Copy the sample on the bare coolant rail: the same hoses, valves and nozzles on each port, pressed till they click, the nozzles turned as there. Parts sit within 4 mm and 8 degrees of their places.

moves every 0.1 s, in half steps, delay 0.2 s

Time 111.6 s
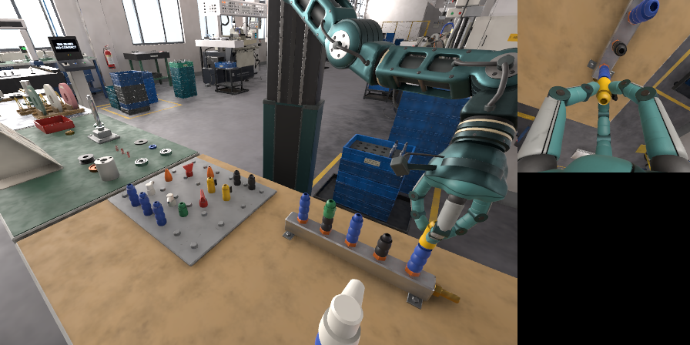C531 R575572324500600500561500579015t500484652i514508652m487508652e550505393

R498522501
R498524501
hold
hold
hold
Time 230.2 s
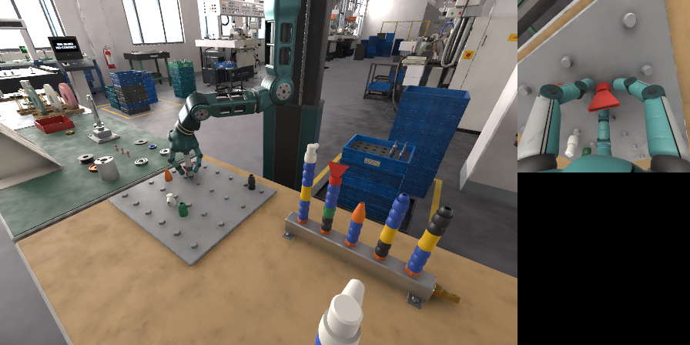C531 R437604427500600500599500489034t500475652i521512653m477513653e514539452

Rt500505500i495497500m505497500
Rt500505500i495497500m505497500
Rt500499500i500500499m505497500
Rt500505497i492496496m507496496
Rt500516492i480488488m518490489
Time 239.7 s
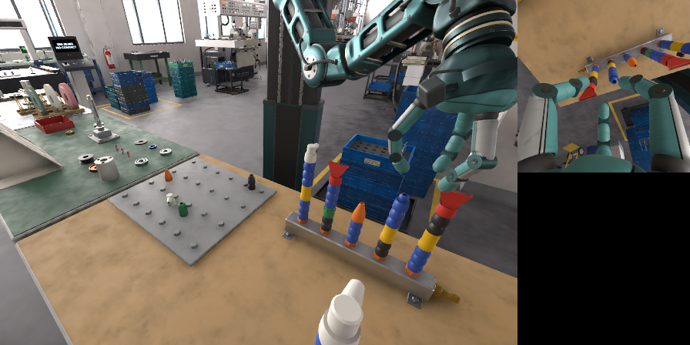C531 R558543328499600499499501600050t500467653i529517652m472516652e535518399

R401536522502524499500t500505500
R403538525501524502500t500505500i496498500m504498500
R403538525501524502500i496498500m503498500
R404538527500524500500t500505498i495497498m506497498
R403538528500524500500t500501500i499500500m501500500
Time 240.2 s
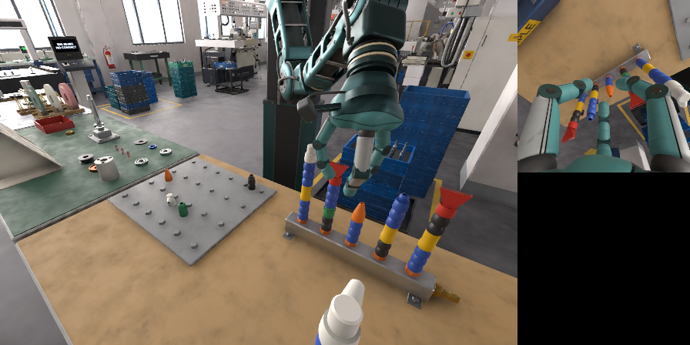C531 R534551333499600500519501598039t500473653i525514652m476514652e525525405

R405538531500522500500t500503499i497498499m503498499
R405538534500524500500t500508497i490494496m510494496
R406538536501524502500t500499501i500500501m499501501
R407538538501524502500
R411538540498524501500
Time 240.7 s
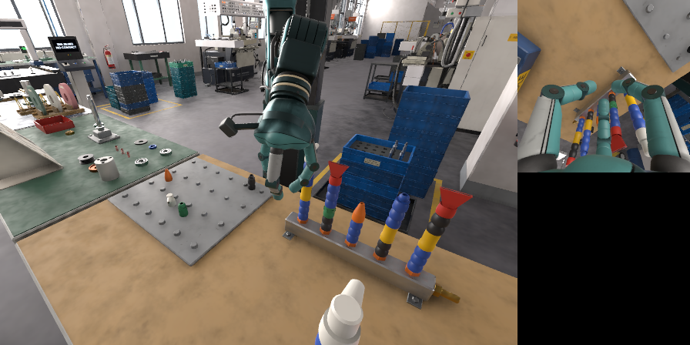C531 R506562342500600500543500590022t500480650i517510650m484509650e513533418

R410540543498524501500
R410538545501522502500t500499500
R411538547501522502500
R413538546500524500500
R412538549500524500500
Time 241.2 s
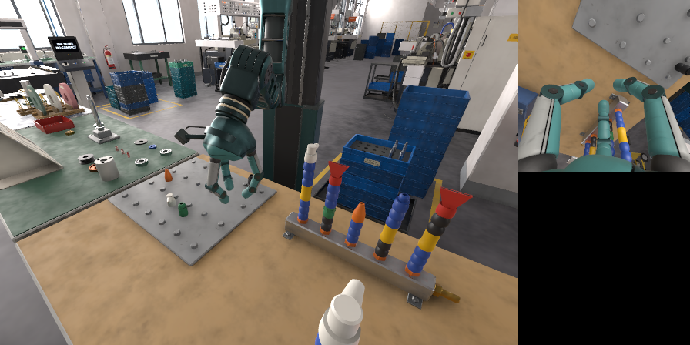C531 R484571353500600500559500581034t500474653i522513652m478513653e508536427

R413538550501524502500
R414538552499524503500
R415538554498524501500
R418538554500522500500
R430530546501518502500
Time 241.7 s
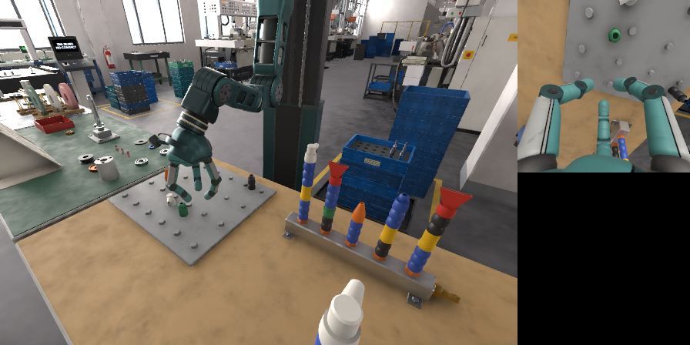C531 R458583368500600499577500564034t500474653i522513652m478513653e504538436

R448522534501514502500
R471512518501508502500
R489504505
hold
hold
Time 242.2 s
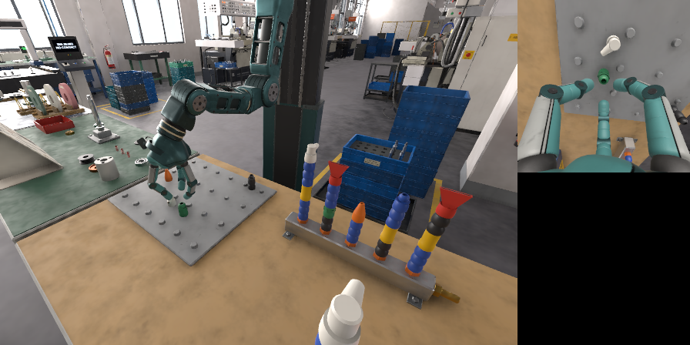C531 R446588375500600500584500555034t500474653i522513652m478513653e501537437

R500520500
R500540500
R500556500
R500558500
R500544500
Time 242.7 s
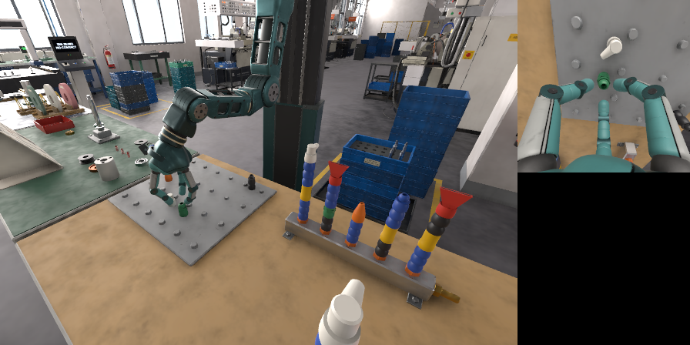C531 R446594375500600500583500555034t500474653i522513652m478513653e501538437

R500524500
R500510500
hold
hold
Rt500503500i498499500m503498500
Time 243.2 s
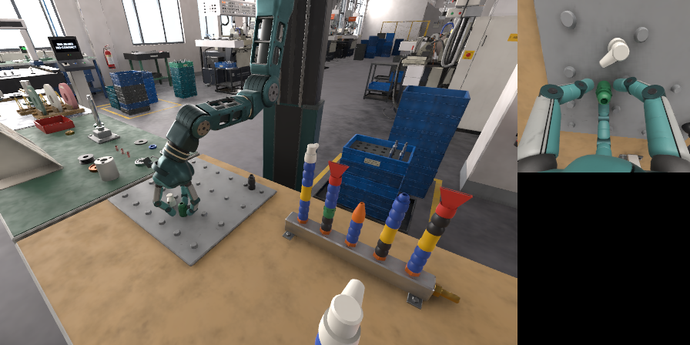C531 R446602375500600500583500555034t500474653i522513652m478513653e501537437

Rt500506500i496498500m505497500
Ri496498500
Rt500506500i496498500m505497500
Rt500505500i496498500m505497500
Rt500505500i496497500m505497500
Rt500501500i498499500m501500500
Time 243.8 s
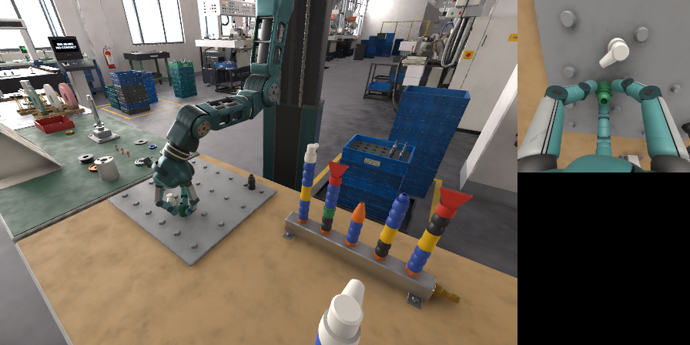C531 R446602375500600500583500555022t500482653i518510653m483510653e501537437

Rt500510495i488493494m513493493
R500500500t500520489i476486484m525486483
Rt500523486i473484480m528484479
Rt500518490i478487485m523487484
R502496499m523487485
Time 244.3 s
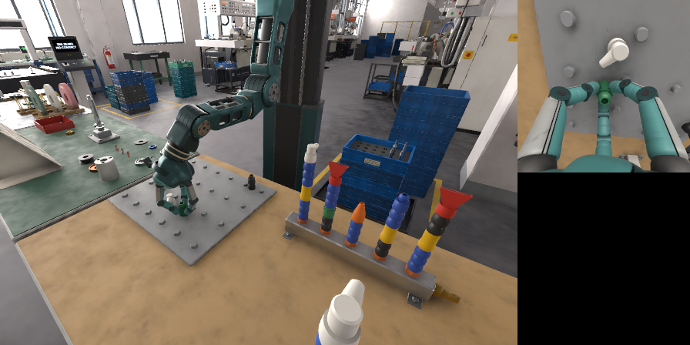C531 R446602375500600500583500555016t500485652i515509652m486508652e501537437

R507482495
R516466489
R544458472500496500500
R570456457500492500500
R584456449500492500500
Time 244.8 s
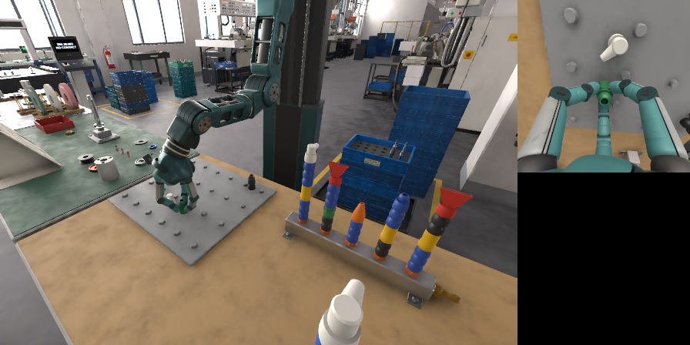C531 R448598374500600500583500555016t500485652i515509652m486508652e502538437

R588456449500492500500t500520489i475486483m526485482
R588456449499492498500t500522487i473484480m528484479
R587456450501492497500t500525485i470483477m531482476
R586456453502492499500
R587456454502492499500
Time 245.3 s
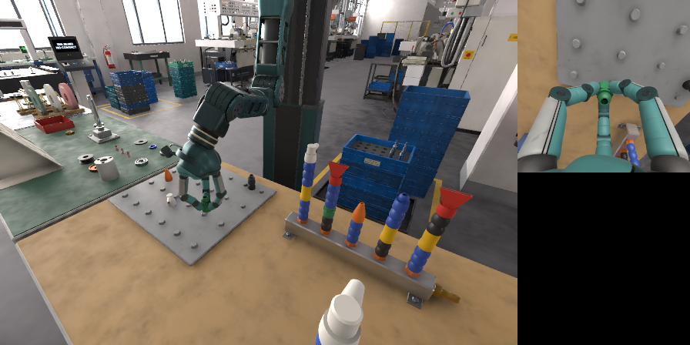C531 R469586361499600499579501561016t500485652i515509652m486508652e506537434

R590456457499492498500t500519489i476486484m525486483
R591454459499492498500t500517491i479488487m522487486
R592456464502492499500
R594456464502492499500m523487485
R594456467500492500500i478488486
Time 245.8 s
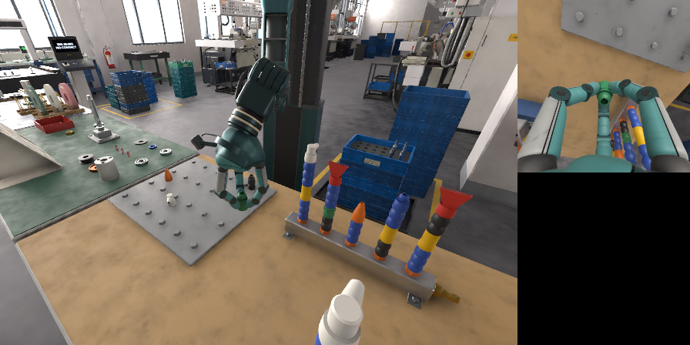C531 R495573348499600499574501567016t500485652i515509652m486508652e512535423

R594456471499492498500
R597456475501492497500
R597454475502492499500
R596454477502492499500
R598456481500492500500
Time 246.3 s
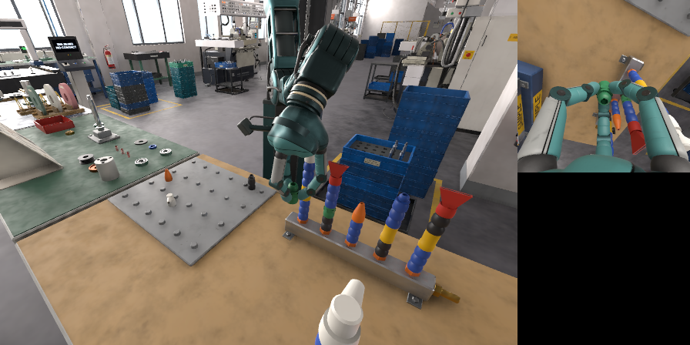C531 R518563341500600499570501572016t500485652i515509652m486508652e519531414

R600458482500492500500
R601460484499492498500
R602464486501492497500
R599472488502492499500
R578488490500492500500
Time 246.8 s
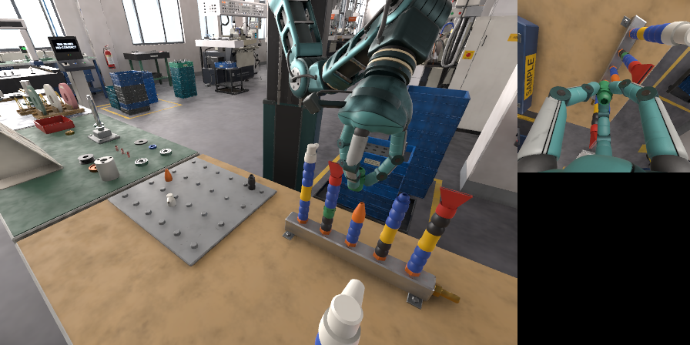C531 R545551336499600499564501577016t500485652i515509652m486508652e533522404

R553506492
R527508496t500519490i477487485m524486484
Rt500518490i479488486m522487485
Rm522487485
Rm522487485
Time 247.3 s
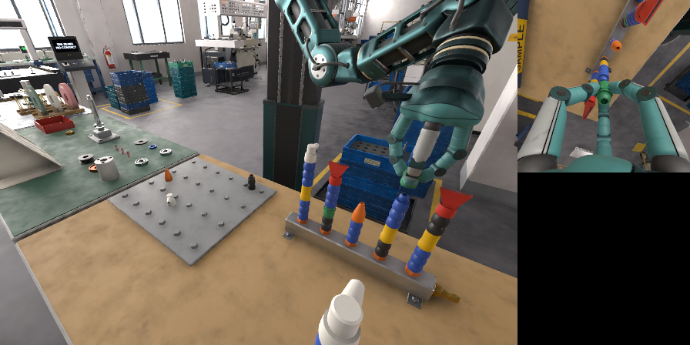C531 R563549333499600500560500580016t500485652i515509652m486508652e543516400

hold
hold
R500518500
R499532498
R499530498
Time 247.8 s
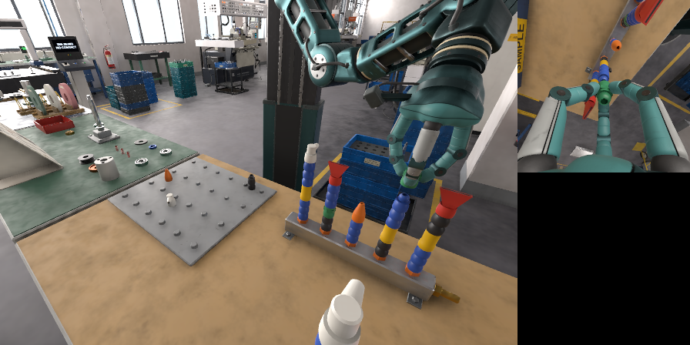C531 R563549333500600500560500580016t500485652i515509652m486508652e542516401

R499520498
R500516500497500499500
R500514500
R499516503t500519489i477487485m524486484
R498520504t500521488i474485483m526484481
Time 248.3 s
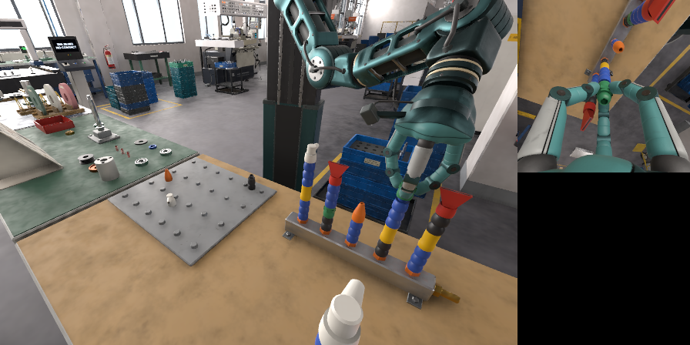C531 R563555333500600499560501580016t500485652i515509651m486508652e541518402

R498522501t500524486i472484480m529483478
R498522501t500525485i471483479m530482477
Rm530482477
hold
hold
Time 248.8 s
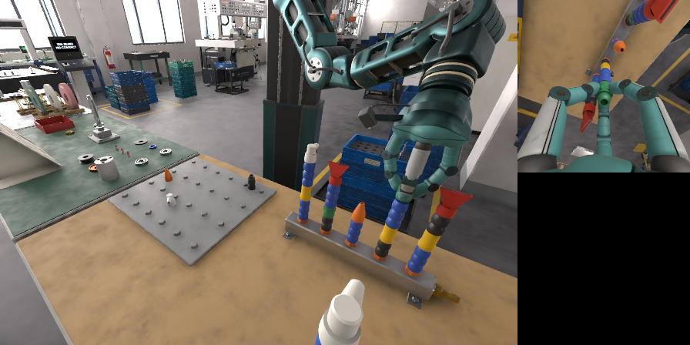C531 R563556333500600498560502580015t500485652i515508651m486508651e541518402

hold
R501502497500500500500
hold
R501502497
hold
hold
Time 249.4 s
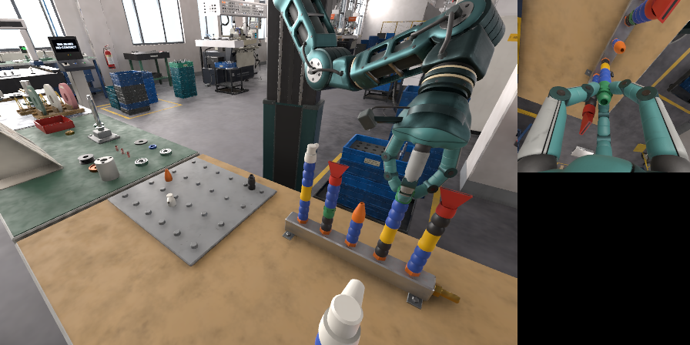C531 R563557333500600498560502580015t500485652i515508651m486508651e541518402

R500500500
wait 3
Rt500519489i477487485m523486484
Rt500507497i492495496m509495496
Rt500499500i501500500m499500500
Rt500499500
Rt500499500i501501500m499501500
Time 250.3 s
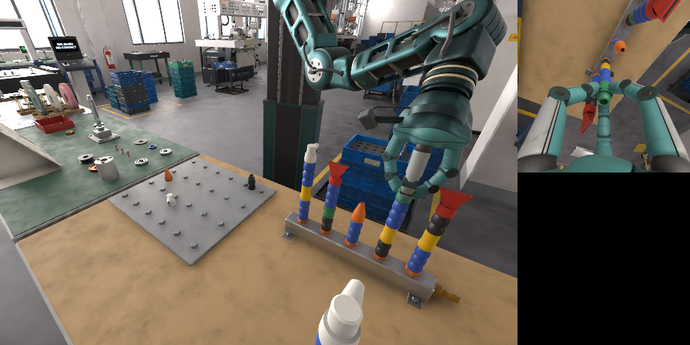C531 R563556333500600498560501580018t500483652i516509651m485509652e541518402

Rt500498500i501501500m499501500
Rt500494500i505503500m495503500
Rt500493500i507504500m494503500
Ri505503501
Ri501501501
R500496500t500499500
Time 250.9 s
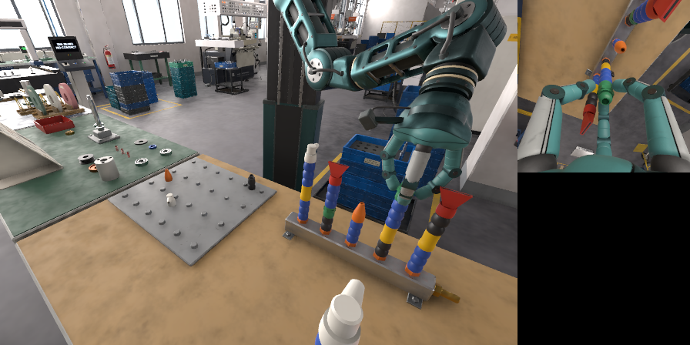C531 R563557333500600498560501580033t500475652i522513652m479512652e541518402

R498478501503500501500
R497456502
R481434504500504500500
R459426507500508500500
R428450508502516499500
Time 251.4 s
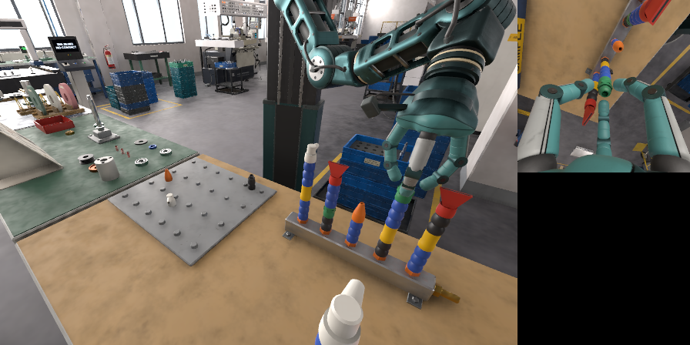C531 R562548333500600499561501579034t500474652i522513652m478513652e542517401

R404486513503522501500
R394516515501524502500
R394528519500526500500
R399536523500526500500
R403542528501526502500
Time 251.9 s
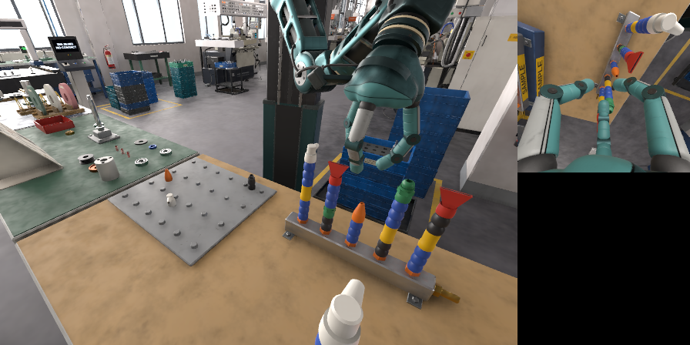C531 R538545337501600499575500566034t500474652i522513652m478513652e531522402

R407546535501526502500
R412548541501526502500
R419550551500528500500
R426552558500528500500
R435552567501528502500
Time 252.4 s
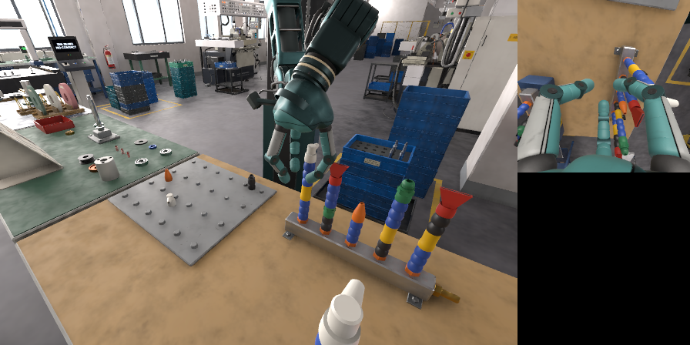C531 R515556345500600499588500548034t500474652i522513652m478513652e521528410

R443552576501528502500
R451550585501528502500
R462550589500528500500
R470548594500526500500
R475548595501524502500
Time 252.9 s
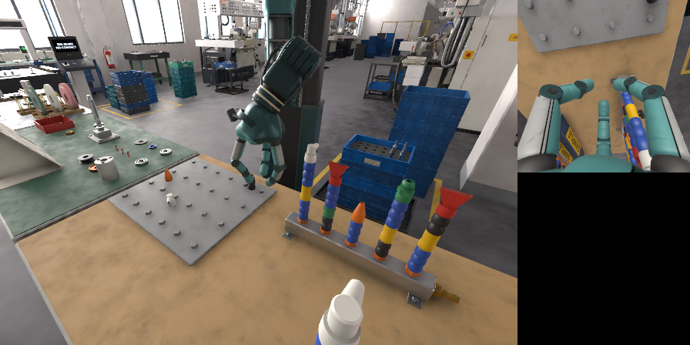C531 R499571368500600499598500521034t500474652i522513652m478513652e513538433

R482546597503524501500
R486544600502524499500
R489544600500524500500
R493542595501522502500
R496532578501518502500
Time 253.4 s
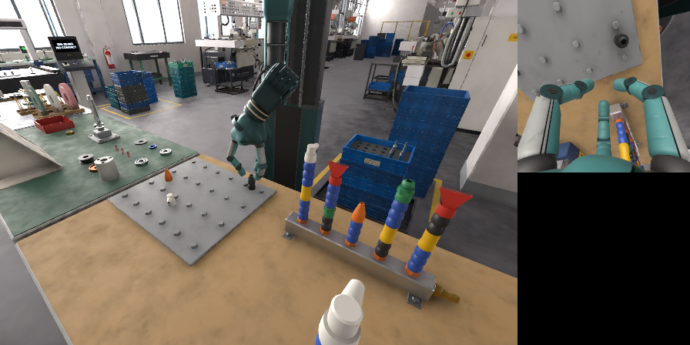C531 R494582391500600499600500501034t500474652i522513652m478513652e512539453

R498522557500514500500
R499514530
hold
hold
hold
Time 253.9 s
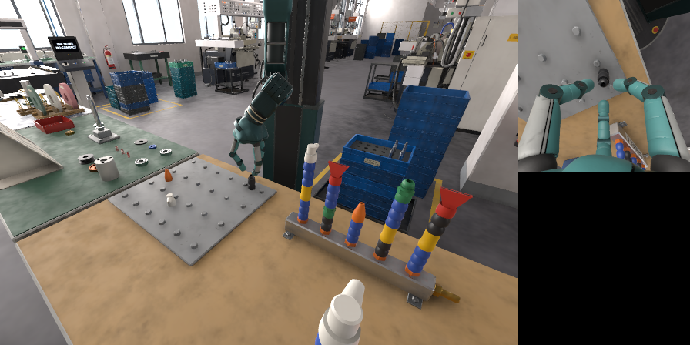C531 R493588407500600499599500488034t500474652i522513652m478513652e513537471

R500518500
R500538500
R498544501
R500540500
R500530500
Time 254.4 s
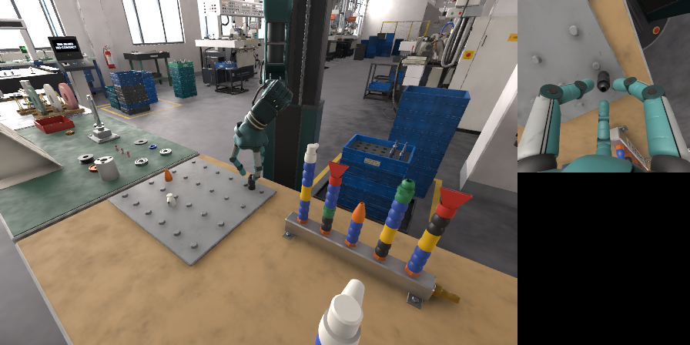C531 R493595407500600499599500488034t500474652i522513652m478513652e513537471

R500520500500500500500
R500510500
hold
hold
Rt500502500i498499500m502499500
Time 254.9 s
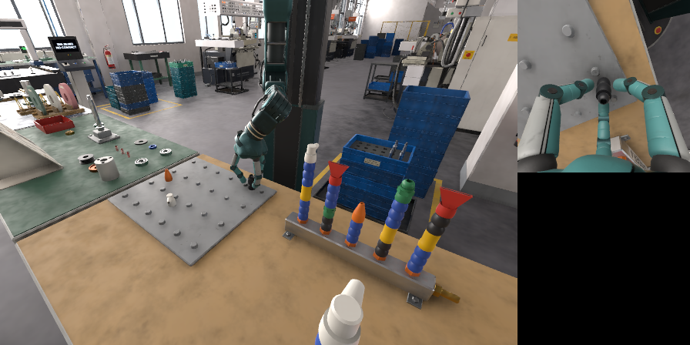C531 R493600407500600499599500488034t500474652i522513652m478513652e513537471

Rt500505500i496497500m504498500
hold
Rt500505500i496497500m504498500
Rt500505500i495497500m504498500
Rt500505500m504498500
Rt500505500i495497500m504498500
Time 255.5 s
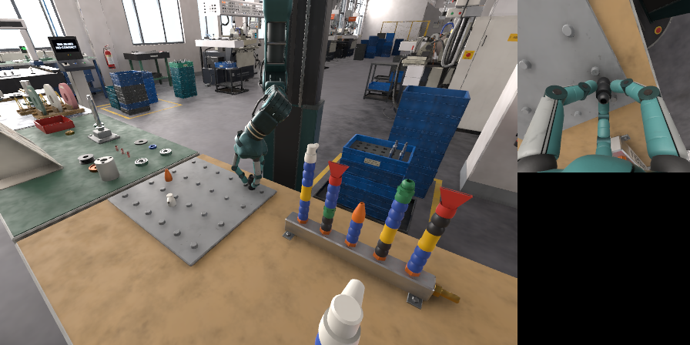C531 R493600407500600499599500488022t500481652i517510653m483510652e513537471

Rt500501500i498499499m501499500
Rt500510495i486492492m513493493
Rt500520488i475485482m524486483
Rt500526484i468481475m531482476
hold
Rt500519489i475485483m524486484
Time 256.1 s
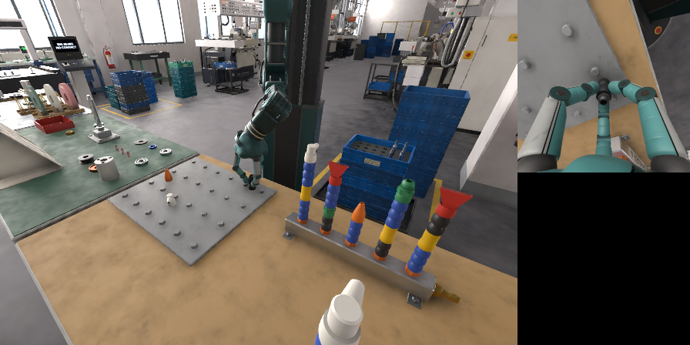C531 R493600407500600499599500488016t500484652i514508652m486508652e513537471

Rt500517490i477487485m521488486
hold
R499496498
R500482493
R502466482500496500500
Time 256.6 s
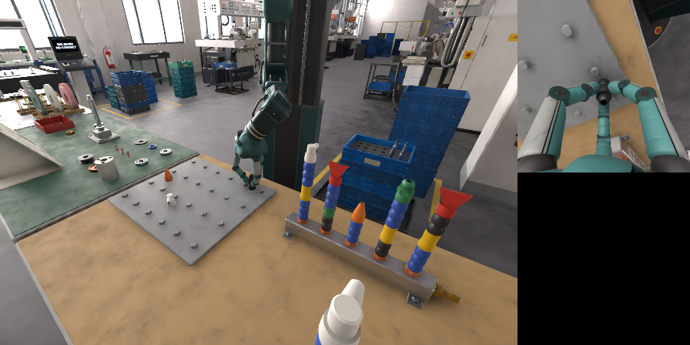C531 R493599407500600499599500488016t500484652i514508652m486508652e513537471

R503456452500490500500
R506454421500484500500
R507454405500480500500
R509454404502478499500
R512452404500478500500
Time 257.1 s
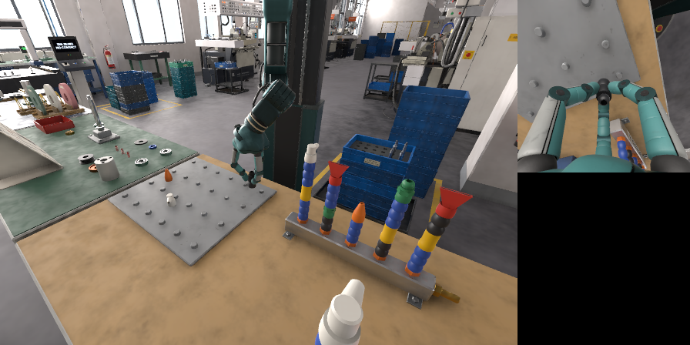C531 R494590394500600499600500497016t500484652i514508652m486508652e512539462

R516452407500480500500
R521450410500478500500
R526448411500478500500
R533448414498478501500
R541446418497476499500
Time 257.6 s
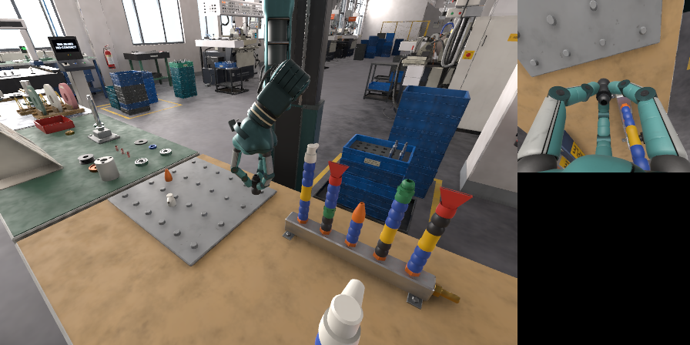C531 R499575367500600500598500519016t500484652i514508652m486508652e513538433

R548446425499476498500
R554444431500476500500
R564444438500476500500
R573444447499476498500
R579446455499476498500
